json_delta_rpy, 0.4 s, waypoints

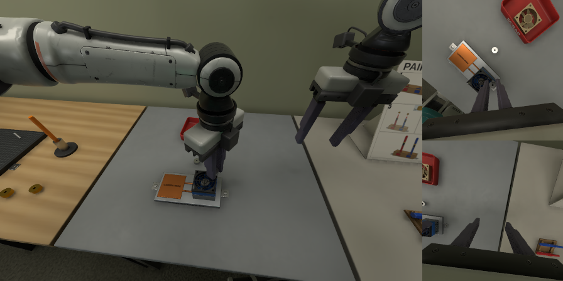R 409 -291 148, 0 0 -100, -18 -98 0, 74. L 383 -33 76, 0 0 -100, 70 -72 0, 18. Base. Head -4 46. Camera 150 -6 429, 69 -5 -72, -7 -100 0

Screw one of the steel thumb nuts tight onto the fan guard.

{"right": {"position": {"x": 0.0, "y": 0.0, "z": -0.5}}, "left": {"position": {"x": -0.9, "y": 1.0, "z": -1.0}, "rotation": {"roll": 0.0, "pitch": 0.0, "yaw": -51.1}, "grip": 0.00}, "base": {"forward": -0.1, "left": 0.0, "turn_left": 0.0}}
